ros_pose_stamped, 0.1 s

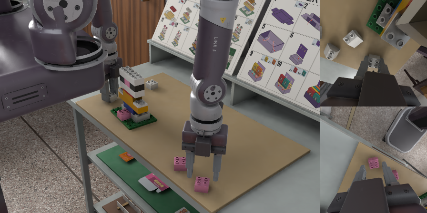R 291 -311 57, 0 0 -100, -64 77 0, 48. L 351 193 28, 0 0 -100, -97 -26 0, 31. Base. Camera -222 -811 639, 53 68 -50, 79 -62 -1
right_pose: {position: {x: 0.2909, y: -0.3113, z: 0.0568}, orientation: {x: -0.340, y: 0.940, z: -0.001, w: 0.000}}
right_gripper: {position: 0.0485}
left_pose: {position: {x: 0.3513, y: 0.1934, z: 0.0281}, orientation: {x: 0.794, y: -0.608, z: -0.001, w: 0.000}}
left_gripper: {position: 0.0305}
base: {forward: 0.0000, left: 0.0000, turn_left: 0.000}

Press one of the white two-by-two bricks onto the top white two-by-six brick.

right_pose: {position: {x: 0.2909, y: -0.3113, z: 0.0568}, orientation: {x: -0.340, y: 0.940, z: 0.000, w: 0.000}}
left_pose: {position: {x: 0.3513, y: 0.1937, z: 0.0324}, orientation: {x: 0.796, y: -0.605, z: 0.003, w: 0.000}}
left_gripper: {position: 0.0207}
base: {forward: -0.0001, left: 0.0001, turn_left: 0.000}
